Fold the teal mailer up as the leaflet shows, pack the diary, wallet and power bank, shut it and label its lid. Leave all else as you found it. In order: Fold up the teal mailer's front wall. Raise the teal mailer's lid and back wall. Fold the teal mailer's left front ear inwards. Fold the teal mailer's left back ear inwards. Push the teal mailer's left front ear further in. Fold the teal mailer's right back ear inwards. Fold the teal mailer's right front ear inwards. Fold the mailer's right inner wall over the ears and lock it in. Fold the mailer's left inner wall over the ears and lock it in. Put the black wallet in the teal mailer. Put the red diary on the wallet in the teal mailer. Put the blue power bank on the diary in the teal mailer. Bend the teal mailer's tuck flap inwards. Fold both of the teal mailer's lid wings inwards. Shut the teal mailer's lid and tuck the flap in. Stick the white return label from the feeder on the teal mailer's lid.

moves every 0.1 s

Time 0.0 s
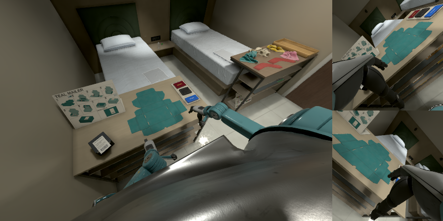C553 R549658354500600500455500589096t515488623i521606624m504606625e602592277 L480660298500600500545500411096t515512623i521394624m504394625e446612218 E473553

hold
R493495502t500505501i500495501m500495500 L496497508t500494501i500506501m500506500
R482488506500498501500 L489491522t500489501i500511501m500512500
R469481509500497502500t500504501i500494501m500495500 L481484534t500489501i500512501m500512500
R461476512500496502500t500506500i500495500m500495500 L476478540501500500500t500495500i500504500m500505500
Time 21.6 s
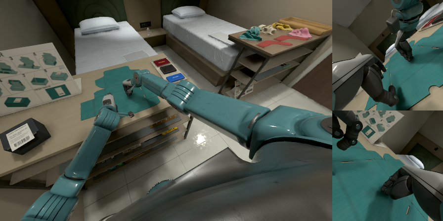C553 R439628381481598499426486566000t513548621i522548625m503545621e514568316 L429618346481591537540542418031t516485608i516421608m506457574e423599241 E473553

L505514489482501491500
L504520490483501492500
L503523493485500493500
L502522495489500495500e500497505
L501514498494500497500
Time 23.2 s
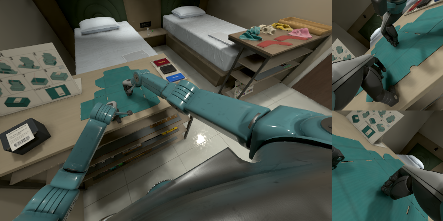C553 R439628381481598499426486566000t513548621i522548625m503545621e514568316 L432628340495599510543511410031t516485608i516421608m506457574e423597245 E473553

L498508505
L498509505
L498508504
L498507504
L498506504
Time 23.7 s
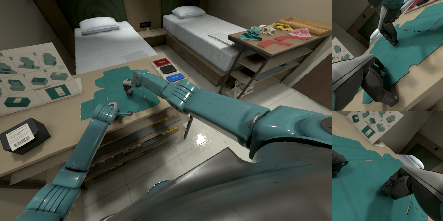C553 R439628381481598499426486566000t513548621i522548625m503545621e514568316 L432632341495599510543511410031t516485608i516421608m506457574e424597245 E473553

L498505505
L497503506
L496502507
L496502507499500500500
Lt499499500
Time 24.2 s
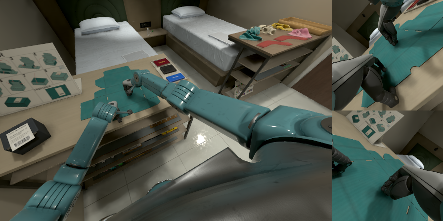C553 R439628382481598499426486566000t513548621i522548625m503545622e514568317 L431632343496600509543510410033t516487608i516421608m506457574e424596247 E473553

hold
hold
L497502503503500501500t499497499
L498501503507500503500t499496499
L498499503511500505500
L498498503512500506500
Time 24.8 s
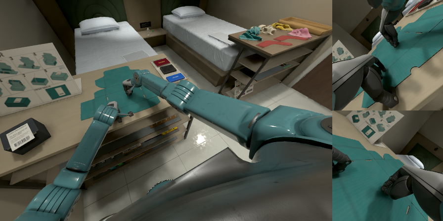C553 R439628381481598499426486566000t513548621i522548625m503545621e514568317 L431631344493599515542516411033t516487608i516421608m506457574e424598244 E473553

Rt503515492i498487493m501498500 L497497503512500506500t500495498
Rt502507496i499493497m500501502 L497497503512500506500
R507523495t501499499i501497499m500503503 L498496503511500505500t500495498
Rt501495500i503499500m499505503 L499495503511500505500
Rt499495501i501500501m499505504 L499495504511500505500
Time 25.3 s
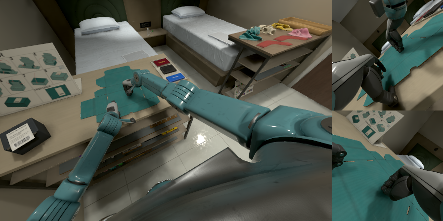C553 R439628381481598499426486566000t514546621i522550625m504545622e514568317 L430629344484593534540538416031t515485608i516421608m506457574e424602237 E473553

Ri501501500m499506504 L499495504511500505500
Rt499496500 L499494504511500505500
Rt500502499i500498499m499504503 L500495503512500505500
Rt502513495i498490496m500500502 L500495503511500505500
Rt503523489i497483491m500496500 L499496503510500505500t502497498
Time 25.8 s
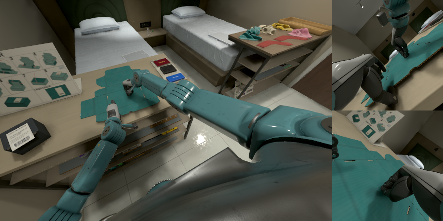C553 R439628382481598499426486566000t514545620i523548625m504545621e514568316 L430626343475582552535558426030t514485607i516421608m506457574e426605231 E473553

Rt504523489 L499496504508500503500
Rt504521490i497483491
Ri499481490m501496499
Lt502499500
hold
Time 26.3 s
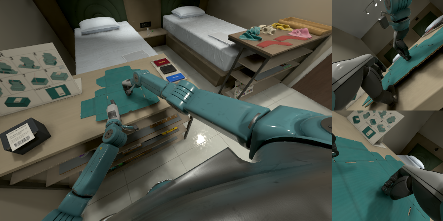C553 R438628381480598499426486566000t513548620i521549625m503545622e514568316 L430625344473577557533564430029t515483607i516421608m506457574e427606230 E473553

Rt506521490m502496499
Rt504517491i499484492m501497499 L499496505501500500500t502499500
Rt503510495i500489495m500499501 L498493507t502499500
Rt501502498i501494498m499502502 L497490509t502499500
Rt500494501i501500501m500504504 L497490510501499500500
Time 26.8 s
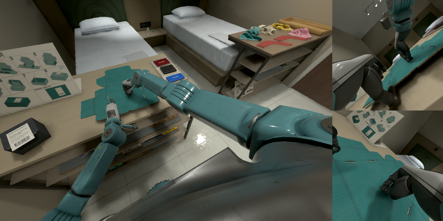C553 R439628381480598499426486566000t514549621i523549625m503546622e514568317 L430623344473577558533564430031t515485608i516421608m506457574e427605231 E473553

Rt499493501i499502501m499505504 L496489512
L495490514
Ri500501500 L494490517
Rt499495501m499504504 L493491518
Rm499504504 L492493520
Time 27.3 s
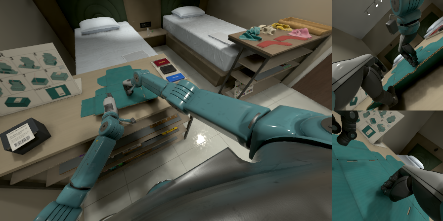C553 R439628382481598500426486566000t514546620i523550626m503547622e514568317 L428616349472577558533564431030t515484607i516421608m506457574e426603236 E473553

R506523494t499495501 L491496519
Ri501502501 L494498513t502499500
Rt499495501i501503501m498505505 L497499506
Ri501503501
Rt499495501i501503501m498506505
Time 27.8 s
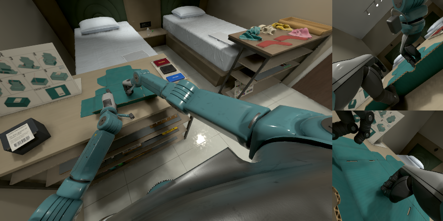C553 R439628382481598500426486566000t514544620i523549625m503546621e514568316 L426615353472576558533564431030t517484607i516421608m506457574e426602239 E473553

hold
L496500508500501500500t500500501
L492499516500503500500e492491511
L488500523500504500500t499500500e491488516
L486502526500503500500e494487518
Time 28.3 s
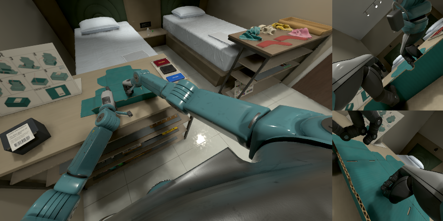C553 R439628382481598499426486566000t514542620i523550626m503547622e513568316 L424614357474576559531565430031t518485608i516421608m506457574e423599243 E473553

L487504526t498499500
L488506525500501500500
L491506520
Ri500502500 L494504511t498499500
Rt500508497i499493497m499502502
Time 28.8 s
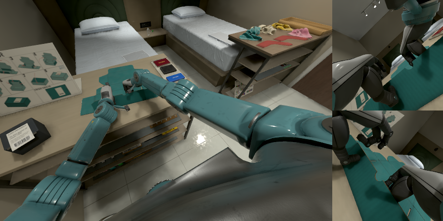C553 R439628382481598499426486566000t514543620i524552626m503547622e513567317 L420615367475577560529564429031t515485607i516421608m506457574e424594250 E473553

Rt502518492i497485493m500497500
Rt503523490i496481491m501495499
Ri494488494
Rt503514494
Ri500487493
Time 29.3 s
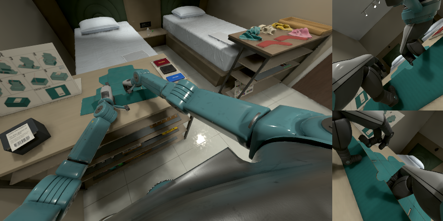C553 R439628381482598499426487566000t512554617i519545623m502548622e513567316 L420615368475576560529565430031t516485608i516421608m506457574e424594250 E473553

Ri501486493m502493499
Rt506513494
Ri500486493
hold
Rt506514494i499486492
hold
L500501496
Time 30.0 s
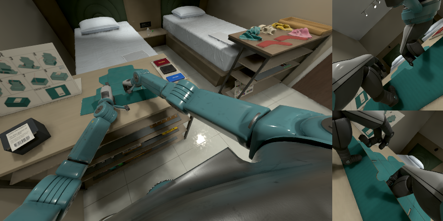C553 R439628382482598500426486566000t513555618i521545623m503548622e513568316 L420615367475576560529565430031t516485608i516421608m506457574e424594250 E473553

Ri498486493 L504498486
Rt504507496i499491496m502495500 L508499477
Rt502500499i500495499m502498501 L511504472
Rt501493502i502500500m501500502 L512507472t500501500e498514475
Rt501488505i503505503m501501504 L511509475e498512477
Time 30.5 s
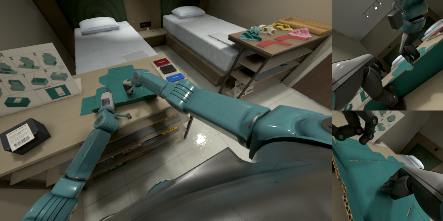C553 R439628382482598500426487566000t514553618i522546624m504547621e513567316 L425615354475576560529565430031t515485608i516421608m506457574e423600240 E473553

Rt499490504m500502504 L508507482
Rt498490503i502503501 L503505491
Rm499503504
Rt497490503
Rt497490502i502504501
R506522492t496490502 L499501502
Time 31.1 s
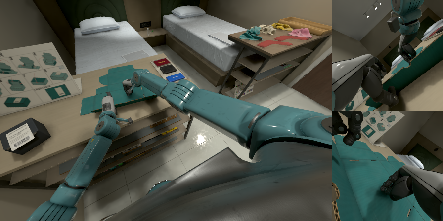C553 R439628382482598500426486566000t514552617i523546624m504546622e514568316 L427617350475576560529565430031t515485608i516421608m506457574e423602235 E473553

Ri503505502 Lt501501503i500497505m500500504
Lt503508512i500488514m499497521
Rt495490503 Lt500517515i502479515m498475542
Lt497523511i504479509m498451543
Lt499517504i505488502m499444526
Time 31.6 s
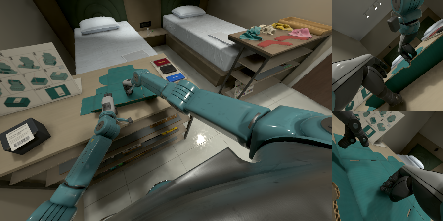C553 R439628382482598500426486566000t514551616i525546624m504547622e514568316 L427617350475576560529565430082t515506624i519396624m504422623e423602235 E473553

Lt500509500m500468509
Rt495490503 Lt500504499i502499500m500482500
hold
hold
R506508493i503505501m498504504 L503498498500500496500t500494501i500505501m500501499
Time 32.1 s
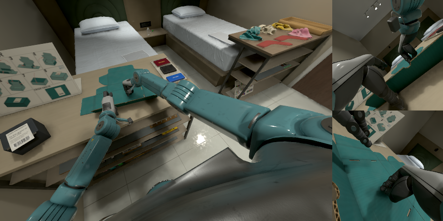C553 R439628381482598499426487566000t514551616i525546624m504546622e514568316 L427617350476576560530565430096t515512623i521394624m504394625e423602235 E473553

R506494493t495484504i503511503m499511506e520514504 L507495495501500492500t500488502i500511502m500508500
R505474495498502500500t495472505i503526505m498525507 L510493492501500490500t500485501i500513501m500512500
R504457497500503502500t495465503i501531503m498535503 L511493491501500490500t500488500i500512500m500512500
R509451496502505503500t500473501i499525502m500529500 L510493491501500490500t500490500i500510500m500512500
R515453495503507504500t502482501i496516499m502515498 L508494493501500491500t500489500i500510500m500512500
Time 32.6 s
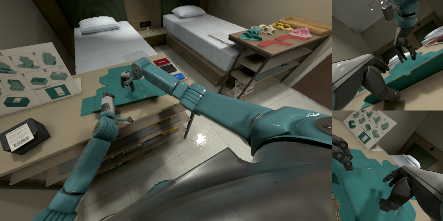C553 R443610378480598500430486570055t510513621i527582629m501584628e526574319 L432613346489578561541560431065t515493625i521413626m504412625e424604231 E473553

R521456492505510505500i496508498m502505498 L505497496t500487500i500511500m500512500
R523456490506512506500t502496501 L502500498500500498500t500490500i500510500m500512500
R524457489507513507500t502499501i498501498m501501499e523516495 L500501500t500497500i500501500m500501500
R524458490507514507500 Lt501487498i500508499m500504499
R524459490507514507500 Lt500498500i500503500m500503500
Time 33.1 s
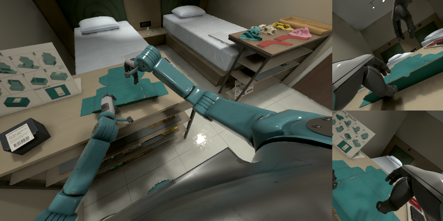C553 R455588374471594518450469581064t513507623i523586626m504586626e540582318 L433612345492578562543558431037t516477624i521426625m504423625e424604230 E473553

R523460491507512506500t501500501i499500500 Lt500493499i500508499m500505500
R519467492505510505500i499499500 Lt499504500i500499500m500502500
R514476494504508503500t501501501
R507487497
Rt501501501i499500499m500499500
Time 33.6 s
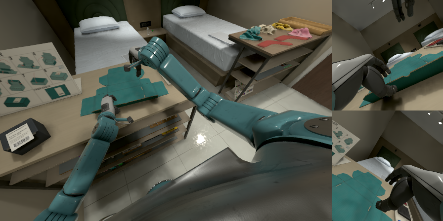C553 R463574371468590529464460584063t514508624i522585626m504586626e543584318 L433612345492578562543559431038t515480624i521426625m504426625e424604230 E473553

R500500500500500500500
Rt501500500
hold
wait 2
R499501500 L500500498
hold
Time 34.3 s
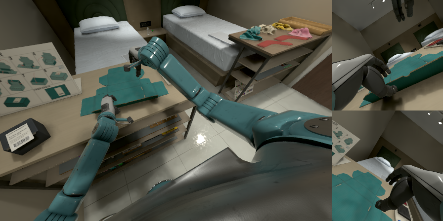C553 R462574371468590529464460584063t515508624i521586625m504585626e543584317 L433612345492578562543558431039t515480624i521426625m504426625e424604230 E473553

L500500499
hold
hold
L499508506499502500500t500496500i500505500m500504500
L497516513498504499500
L495519515498504499500i500505500m500504500
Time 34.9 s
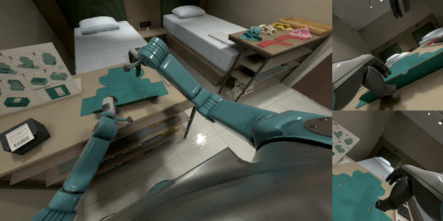C553 R462575371468590529464460584063t515508624i521586625m504585626e543584317 L433617348495580560541557429032t515477624i521430625m504430625e424604232 E473553

L496517513498503499500t500497500i500505500m500504500
R500500500 L498511508t500497500i500505500m500504500
L499504503500501500500t500497500i500505500m500504500
Lt500497500i500505500m500504500
Lt500497500i500505500m500504500
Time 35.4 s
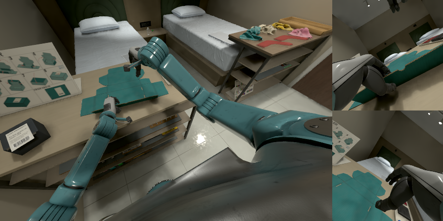C553 R462575371468590529464460584063t515508624i521586625m504585626e543584317 L432620351496580560539556427021t515473624i521438626m504436625e423603234 E473553

Lt500497500i500505500m500504500
Lt500496500i500505500m500504500
Lt500496500i500506500m500504500
Lt500496500i500506499m500504500
Lt500496500i500506499m500504500
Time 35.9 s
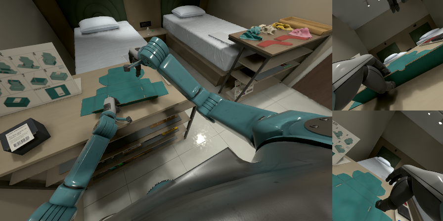C553 R462575371468590529464460584063t515508624i521586625m504585626e543584317 L432620351496580560539556427008t515468624i521447625m504442625e423603234 E473553

Lt500496500i500504500m500504500
Lt500496500m500504500
Lt500496500m500505500
Lt499500500m500499500
Lt501489496i499508496m500502498
Lt502478491i498516493m500506496
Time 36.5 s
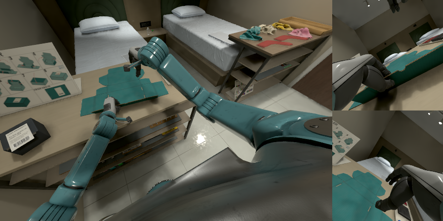C553 R462575371468590529464460584063t515508624i521586625m504585626e543584317 L432620351496580560539556427000t515463624i521450625m504447624e423603234 E473553

Lt504471486i498520490m501509495
Lt504473487m501508496
Lt503472487
Li497520490
Lt504473487
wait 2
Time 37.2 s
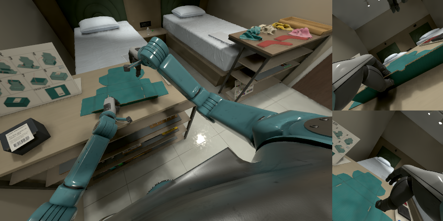C553 R462575371468590529464460584063t515508624i521586625m504585626e543584317 L432620351496580560539556427000t515462623i522451625m505448624e423603234 E473553

R501486495503502500500 L502494497505499502500e501503496
R501470489507504500500 L503486495510498504500e506507490
R502457483510506501500 L504477491514497505500
R503451481512507501500 L504470489516496506500e510508485
R503448480513508500500 L505465486517496506500e504505486
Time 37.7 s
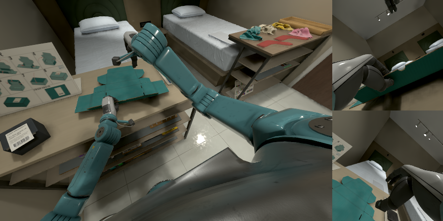C553 R463558366470585543471449581063t515508624i521586625m504585626e538580320 L433611348489568573538571440000t515461623i522451625m505447624e427606229 E473553

R502448480512508500500e484471514 L506461485517496506500e503504488
R502448480512508500500e487464517 L506459485513497505500e502503492
R503448481513508500500e484464514 L506457487510498504500e491498498
R502449481513507500500e480466508 L505457487506499502500t505474488m500510495e486495502
R501449480512507500500e479466505 L505457486503499501500e490496504
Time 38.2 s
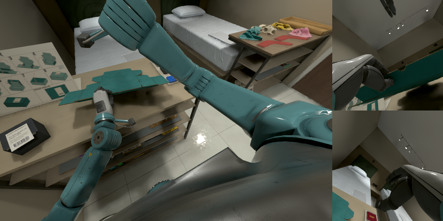C553 R465528355478571567483430569063t515508624i521586625m504585626e530563326 L436586340480549585534584459000t515461623i522450625m505447625e424606226 E473553

R502449480512508500500e479464504 L505456486502500501500e494496506
R503451482512508501500e481464502 L505457487e495496509
R502459485510506500500e486469501 L504456487e496495512
R501470489507504500500 L505456487501500500500e491490517
R501483494504502500500 L506456487502499500500e486485521
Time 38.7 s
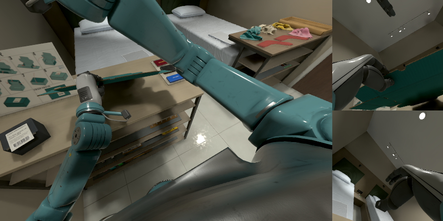C553 R466507348486559580490419558063t515508624i521586625m504585626e521546327 L438565334480548585534585460000t515461623i522450625m505447625e421603231 E473553

L505457487e488484523
L505457487501500501500e487480526
L505457487501500501500e488478528
L504462488e487476527
L504470491501500500500t506474488i497521489e490479522
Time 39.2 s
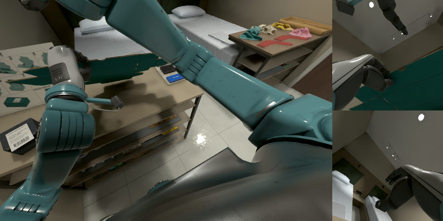C553 R466506348486558581490418557063t515508624i521586625m504585626e521545327 L441544327479547586533586461000t515461623i522450625m505447625e414592245 E473553

L502483495
L501494498501500500500
hold
hold
hold
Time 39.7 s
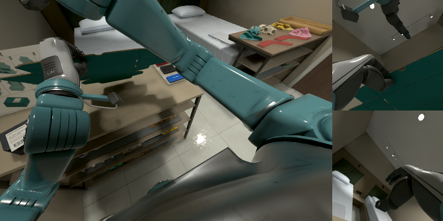C553 R466505348486558581490418557063t515508624i521586625m504585626e521545327 L441539326479546586533586462000t515461623i521451625m505447625e413589248 E473553

hold
B503501505
B510505517
B517508529
B519508532
